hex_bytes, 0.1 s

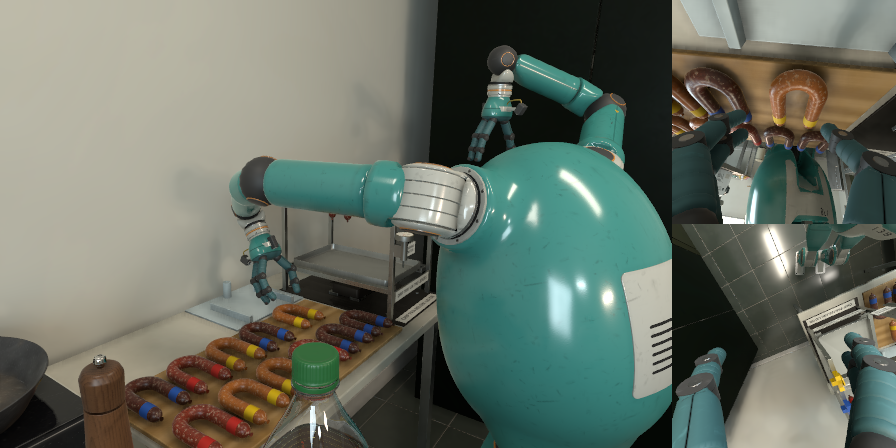R 417 102 1244, 0 100 0, -83 0 -55, 126, tips 0 -75 146, 12 74 147, -12 74 147. L -123 424 1065, 42 82 -39, 58 9 81, 82, tips 0 50 145, 12 -49 147, -12 -48 147. Base. Camera 504, 0 23 97, 100 -1 0

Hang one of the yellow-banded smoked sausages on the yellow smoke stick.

80080080080080080000080080080080080080080080080080B82B7F47F27FE7EE5AB800800800800800800800800800800800800
